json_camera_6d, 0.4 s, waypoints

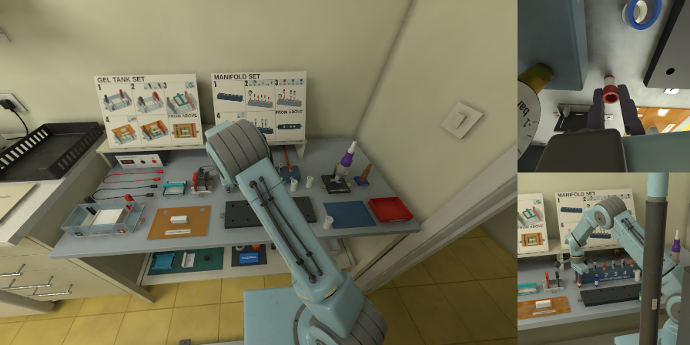R -137 51 794, 0 71 70, 34 66 -67, 19. Base. Head -4 44. Camera 636, 0 -72 -70
{"arm": {"position": [-0.137, 0.051, 0.794], "rotation": [0.942, -0.236, 0.239, 0.336, 0.663, -0.669], "gripper": 0.019}, "base": [0.000, 0.000, 0.000], "head": [-0.073, 0.771]}

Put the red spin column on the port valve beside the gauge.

{"arm": {"position": [-0.125, -0.032, 0.727], "rotation": [0.831, -0.388, 0.398, 0.556, 0.585, -0.591], "gripper": 0.000}, "base": [0.000, 0.000, 0.000], "head": [-0.073, 0.771]}
